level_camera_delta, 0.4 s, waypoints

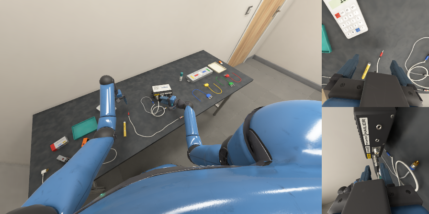R 11 679 552, -81 30 50, 22 95 -22, 30. L -314 650 481, 0 100 0, 90 0 43, 94. Camera 778, 0 82 58, 100 0 0

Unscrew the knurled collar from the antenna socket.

R500504500 L500504501
